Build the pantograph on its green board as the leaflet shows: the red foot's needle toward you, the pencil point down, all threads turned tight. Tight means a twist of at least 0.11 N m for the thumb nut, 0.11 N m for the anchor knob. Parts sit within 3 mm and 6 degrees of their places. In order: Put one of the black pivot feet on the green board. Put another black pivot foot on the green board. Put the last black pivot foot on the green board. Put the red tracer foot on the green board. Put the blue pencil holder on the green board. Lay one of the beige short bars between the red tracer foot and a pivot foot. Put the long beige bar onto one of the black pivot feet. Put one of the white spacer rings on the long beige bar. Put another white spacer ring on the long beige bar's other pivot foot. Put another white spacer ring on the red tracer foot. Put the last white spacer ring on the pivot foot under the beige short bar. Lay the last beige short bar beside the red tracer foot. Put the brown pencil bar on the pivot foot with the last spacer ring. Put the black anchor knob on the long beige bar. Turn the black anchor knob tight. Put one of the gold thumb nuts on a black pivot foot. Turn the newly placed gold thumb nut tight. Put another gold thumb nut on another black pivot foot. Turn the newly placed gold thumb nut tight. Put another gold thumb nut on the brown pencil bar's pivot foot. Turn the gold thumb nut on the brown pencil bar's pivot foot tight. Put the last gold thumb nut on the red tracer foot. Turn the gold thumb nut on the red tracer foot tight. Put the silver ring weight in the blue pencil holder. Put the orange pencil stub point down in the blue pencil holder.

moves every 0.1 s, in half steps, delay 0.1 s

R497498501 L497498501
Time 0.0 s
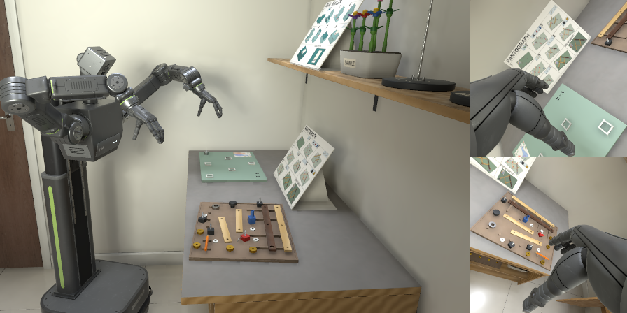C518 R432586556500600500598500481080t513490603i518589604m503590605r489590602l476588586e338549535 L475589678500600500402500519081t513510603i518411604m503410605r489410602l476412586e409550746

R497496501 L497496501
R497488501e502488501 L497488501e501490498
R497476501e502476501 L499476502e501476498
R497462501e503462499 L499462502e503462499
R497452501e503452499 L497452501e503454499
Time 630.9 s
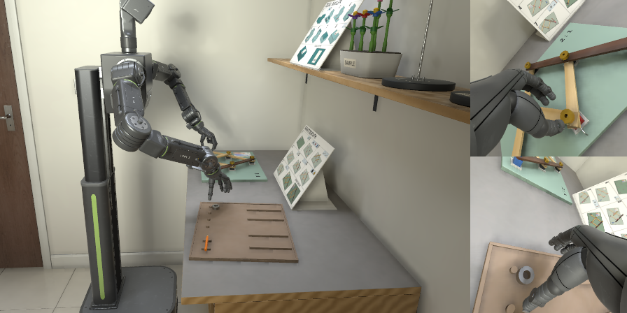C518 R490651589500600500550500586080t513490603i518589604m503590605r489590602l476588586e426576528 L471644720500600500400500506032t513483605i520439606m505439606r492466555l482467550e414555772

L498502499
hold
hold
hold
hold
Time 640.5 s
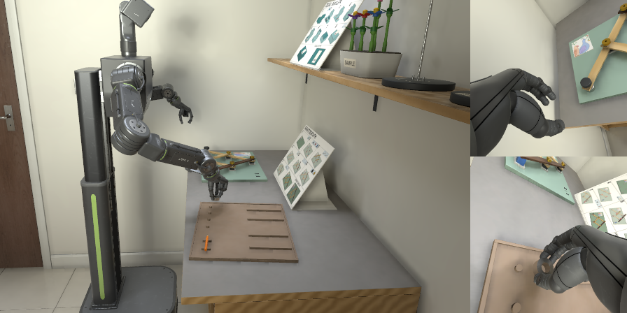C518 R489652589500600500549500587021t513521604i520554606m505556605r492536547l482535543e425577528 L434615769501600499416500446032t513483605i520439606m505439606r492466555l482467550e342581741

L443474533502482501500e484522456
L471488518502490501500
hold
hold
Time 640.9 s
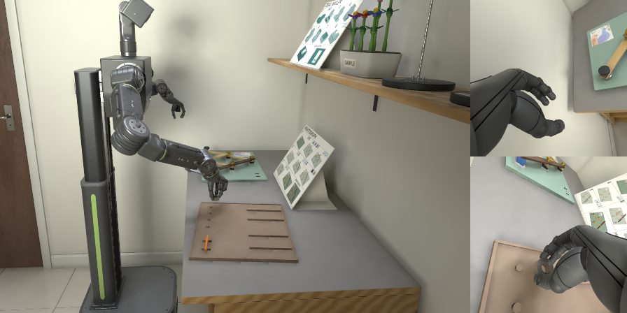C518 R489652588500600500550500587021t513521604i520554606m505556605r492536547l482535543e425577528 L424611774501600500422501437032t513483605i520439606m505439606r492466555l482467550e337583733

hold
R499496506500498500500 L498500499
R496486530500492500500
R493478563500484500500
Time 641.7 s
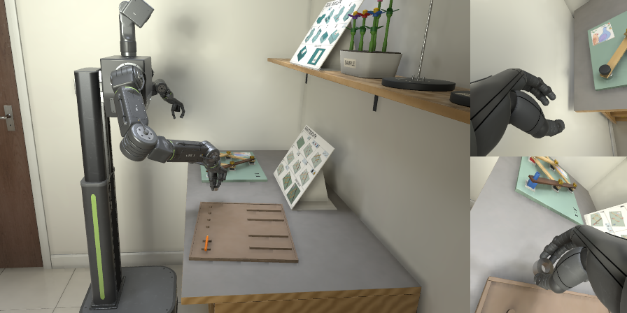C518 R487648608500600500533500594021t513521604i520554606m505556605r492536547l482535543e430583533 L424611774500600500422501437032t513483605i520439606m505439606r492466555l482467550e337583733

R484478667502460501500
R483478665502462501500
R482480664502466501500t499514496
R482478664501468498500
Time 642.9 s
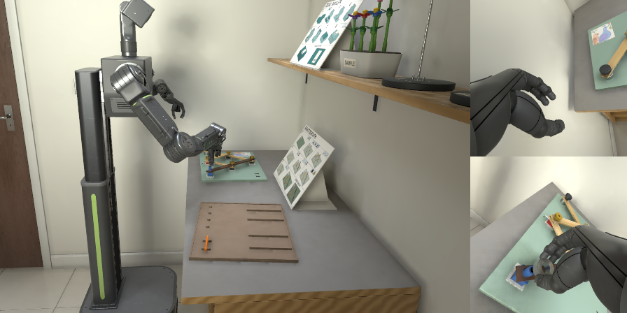C518 R479646675499600500488500599021t512521604i520554605m505556605r492536547l482535543e454602585 L424611775500600500422501437032t513483605i520439606m505439606r492466555l482467550e337583733

hold
hold
hold
hold
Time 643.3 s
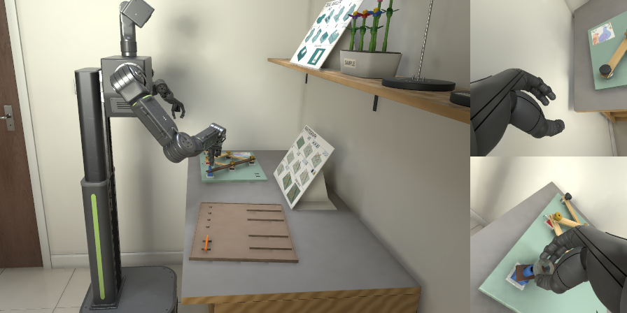C518 R480646675500600500488500599021t512521604i520554605m505556605r492536547l482535543e454602585 L424611775500600500422500437032t513483605i520439606m505439606r492466555l482467550e337583733

hold
hold
R499500497
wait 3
R496498495
R491498495502500501500
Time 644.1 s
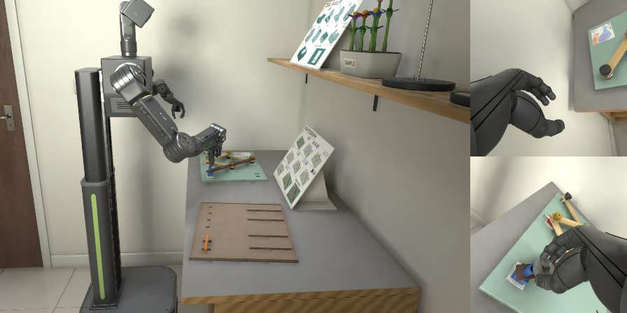C518 R480646675500600500488500599021t512521604i520554605m505556605r492536547l482535543e453602585 L424611775500600500422500437032t513483605i520439606m505439606r492466555l482467550e337583733

R487498495
R485498494503500502500
R487500495
R491504495
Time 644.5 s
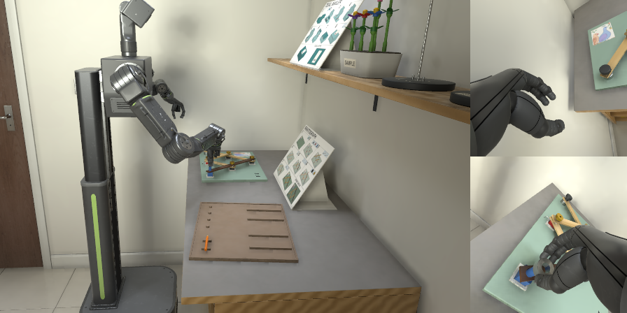C518 R478646675499600501488499599021t512521604i520554605m505556605r492536547l482535543e453602584 L424611775500600500422500437032t513483605i520439606m505439606r492466555l482467550e337583733

R496508495
R499508497
hold
R498502499t503515497
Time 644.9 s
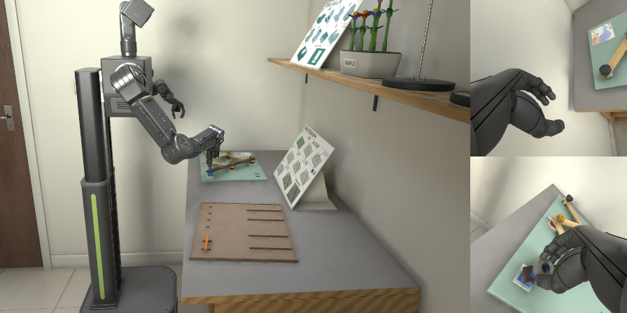C518 R477647674498600502488498599021t512521604i520554605m505556605r492536547l482535543e452603583 L424611775500600500422500437032t513483605i520439606m505439606r492466555l482467550e337583733

hold
R497500498
R497502498
R496502495
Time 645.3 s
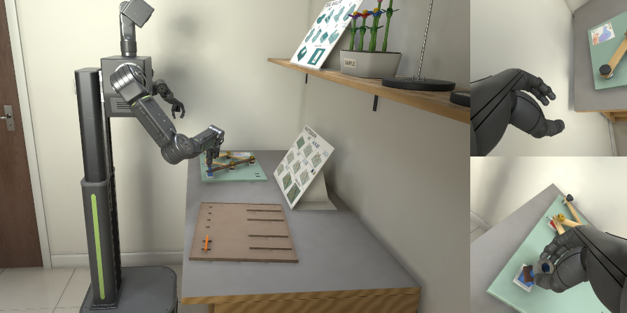C518 R477647674498600502488498599021t513521605i520554605m505556605r492536547l482535543e452603584 L424611775500600500422500437032t513483605i520439606m505439606r492466555l482467550e337583733

hold
R499502495
R500504496t500515496m501493497
R501506498
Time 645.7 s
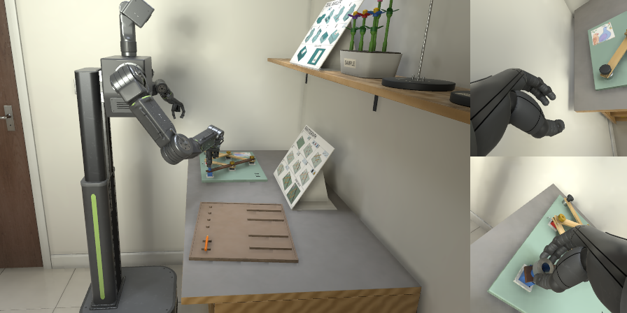C518 R477647674498600502488498599021t513521605i520554605m505556605r492536547l482535543e452603583 L424611775500600500422500437032t513483605i520439606m505439606r492466555l482467550e337583733

R499498497
hold
hold
hold
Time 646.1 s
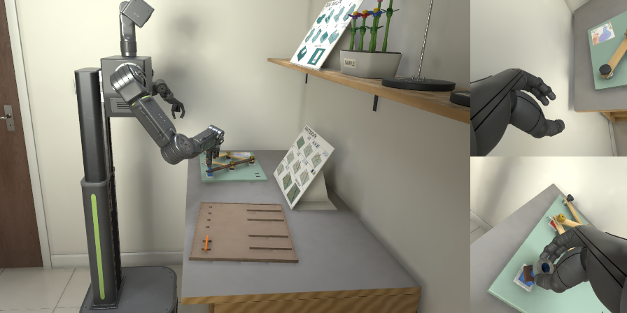C518 R477647674498600502488498599021t513521605i520554605m506556605r492536547l482535543e452603583 L424611775500600500422500437032t513483605i520439606m505439606r492466555l482467550e337583733

R498498499
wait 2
R499490497
R499486497
R499486497
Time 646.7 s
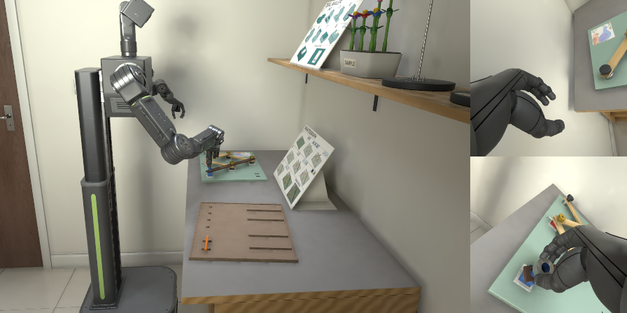C518 R477647674498600502488498599021t513521605i520554605m506556605r492536547l482535543e452603583 L424611775500600500422500437032t513483605i520439606m505439606r492466555l482467550e337583733

Rt502515496i498492497
hold
hold
hold
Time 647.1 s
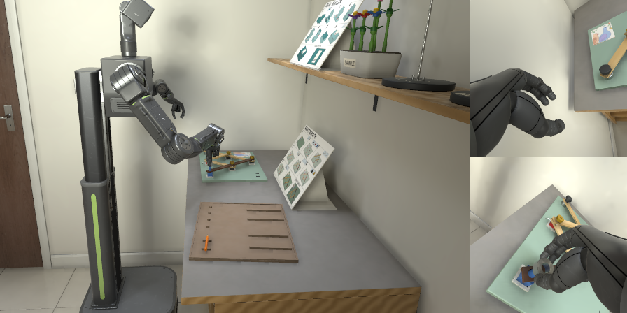C518 R477646674498600502488498599021t513521605i520554605m506556605r492536547l482535543e452603583 L424611775500600500422500437032t513483605i520439606m505439606r492466555l482467550e337583733

R498500499498500499500
R499504502497500498500
R499506502497500498500
R497506501
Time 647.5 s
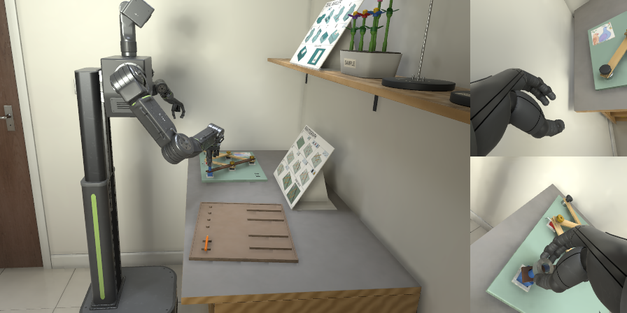C518 R477646674499600501488499599021t513521605i520554605m506556605r492536547l482535543e452602584 L424611775500600500422500437032t513483605i520439606m505439606r492466555l482467550e337583733

R498506499
R499506497
R501504498
R498502499
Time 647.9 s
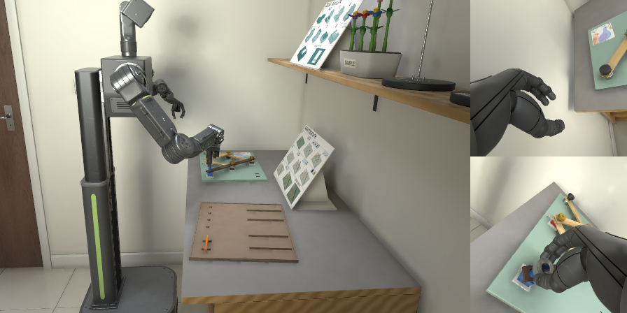C518 R477647675499600500488500599021t513521605i520554605m506556605r492536547l482535543e452603584 L424611775500600500422500437032t513483605i520439606m505439606r492466555l482467550e337583733

hold
R496502500
R497502498
hold
R499502495
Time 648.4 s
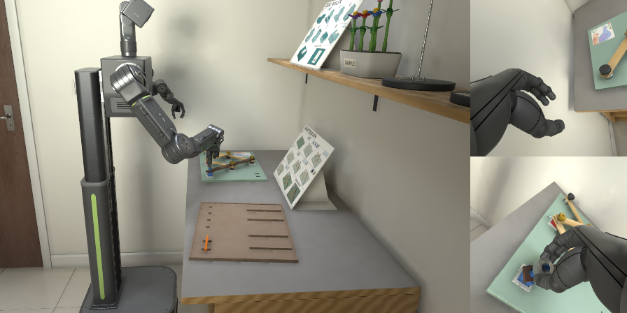C518 R477648675499600500488500599021t513521605i520554605m506556605r492536547l482535543e452603584 L424611775500600500422500437032t513483605i520439606m505439606r492466555l482467550e337583733

R499500497
R497500498
hold
hold
hold
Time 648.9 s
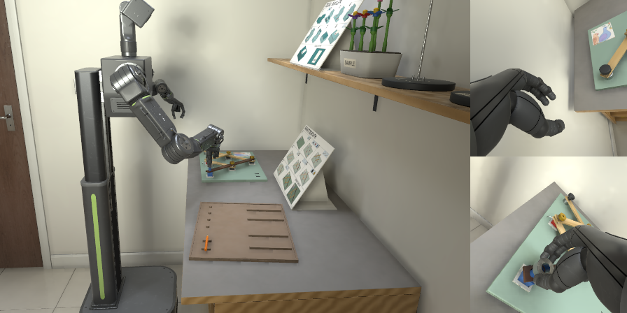C518 R477647675499600500488500599021t513521605i520554605m506556605r492536547l482535543e452603584 L424611775500600500422500437032t513483605i520439606m505439606r492466555l482467550e337583733

hold
R498496496
R498490496
R499488497
hold
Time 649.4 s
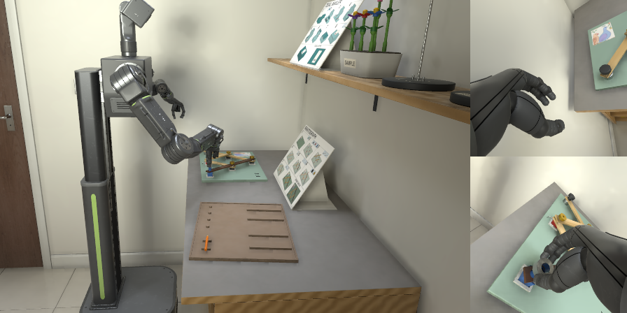C518 R477647675499600500488500599021t513521605i520554605m506556605r492536547l482535543e452603584 L424611775500600500422500437032t513483605i520439606m505439606r492466555l482467550e337583733

R499496497
hold
Rt501515496i499493498
hold
R498500499498500499500
R500502500497500498500
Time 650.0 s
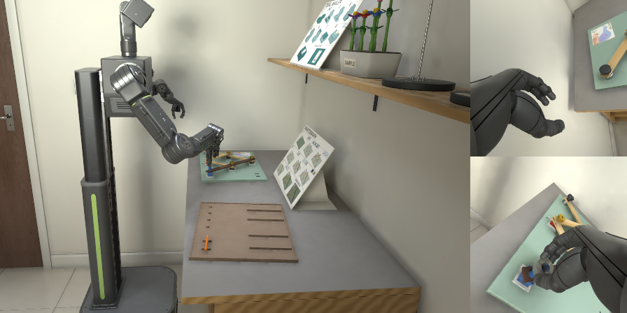C518 R477646674499600500488500599021t513521605i520554605m506556605r492536547l482535543e452603584 L424611775500600500422500437032t513483605i520439606m505439606r492466555l482467550e337583733

R500504500
R500506500
R499506497
R499504497
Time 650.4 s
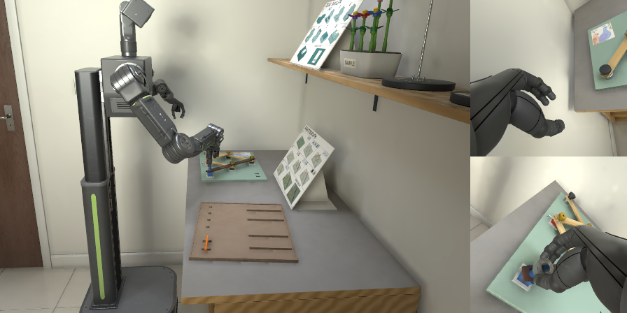C518 R477647675500600498488502599021t513521605i520554605m506556605r492536547l482535543e453603585 L424611775500600500422500437032t513483605i520439606m505439606r492466555l482467550e337583733

R499502497
R498502499
R497502501
R496502500
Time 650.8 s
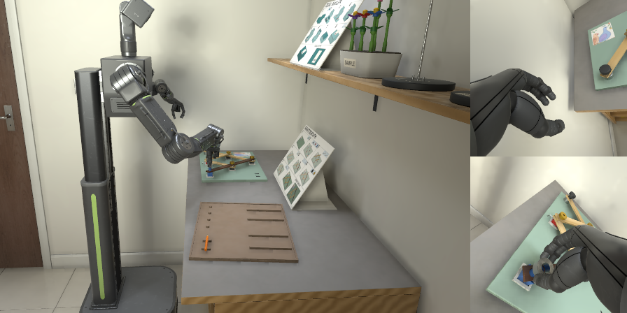C518 R477648675500600498488502599021t513521605i520554605m506556605r492536547l482535543e453603585 L424611775500600500422500437032t513483605i520439606m505439606r492466555l482467550e337583733

R495502497
R499500497
R498500499
hold
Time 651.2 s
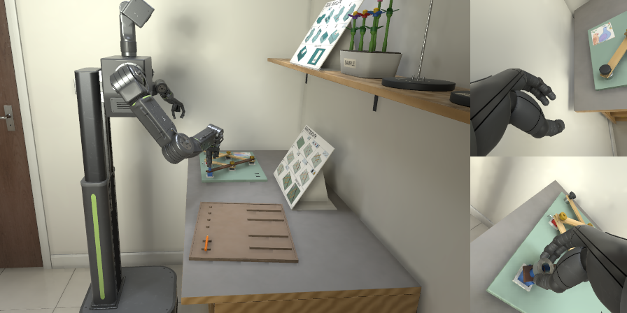C518 R477648675500600498488502599021t513521605i520554605m506556605r492536547l482535543e452603585 L424611775500600500422500437032t513483605i520439606m505439606r492466555l482467550e337583733

hold
hold
hold
R498494499
R498490499
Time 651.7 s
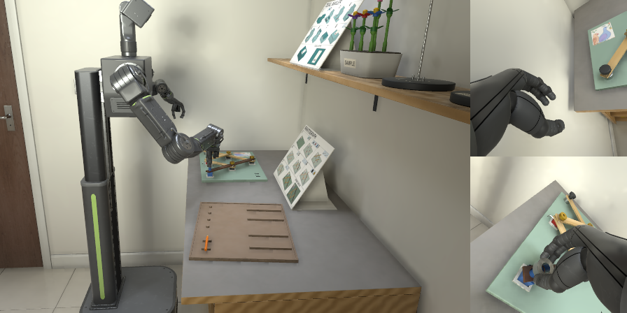C518 R477648675500600498488502599021t513521605i520554605m506556605r492536547l482535543e453603585 L424611775500600500422500437032t513483605i520439606m505439606r492466555l482467550e337583733

R498488499
hold
hold
hold
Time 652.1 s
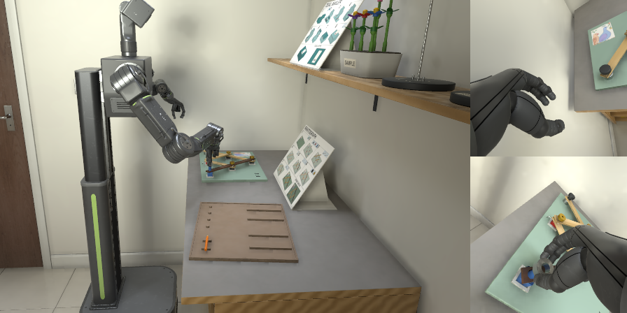C518 R477646675500600498488502599021t513521605i520554605m506556605r492536547l482535543e453602585 L424611775500600500422500437032t513483605i520439606m505439606r492466555l482467550e337583733

hold
R499500497t500516495m499494498
R500502496502500501500
R500504496
R499506495
R499506497
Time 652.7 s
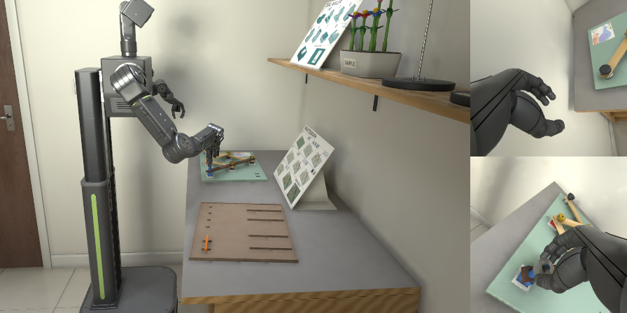C518 R477647675500600499488501599021t512521604i520554605m505556605r492536547l482535543e453602585 L424611775500600500422500437032t513483605i520439606m505439606r492466555l482467550e337583733

R499506497
hold
R497502501
hold
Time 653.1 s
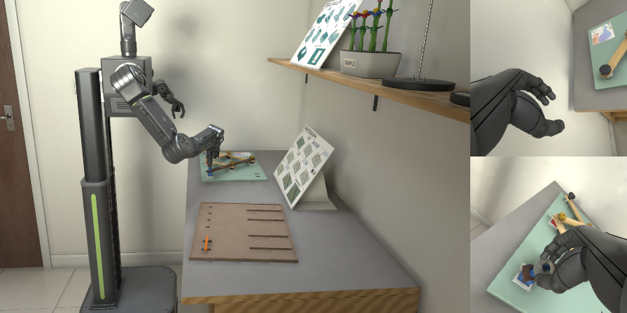C518 R477648675499600499488501599021t512521604i520554605m505556605r492536547l482535543e452603585 L424611775500600500422500437032t513483605i520439606m505439606r492466555l482467550e337583733

R496502500
R496502495
hold
R499502495
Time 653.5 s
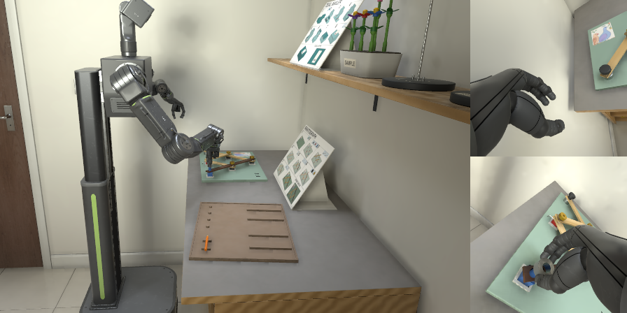C518 R477648675500600499488501599021t512521604i520554605m505556605r492536547l482535543e452603585 L424611775500600500422500437032t513483605i520439606m505439606r492466555l482467550e337583733

R500504496t502514496m500492497
R500506496
R499498497
hold
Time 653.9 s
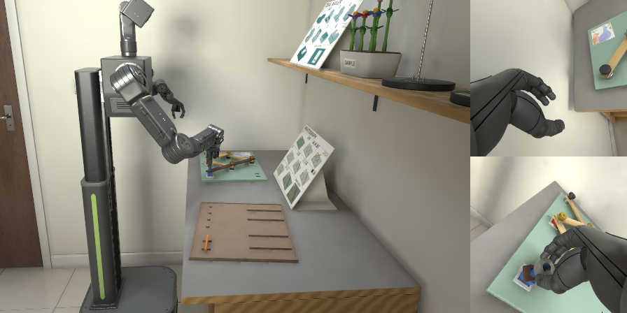C518 R477648675500600499488501599021t512522604i520554605m505556605r492536547l482535543e452603585 L424611775500600500422500437032t513483605i520439606m505439606r492466555l482467550e337583733

hold
R498500499
hold
hold
R498498499
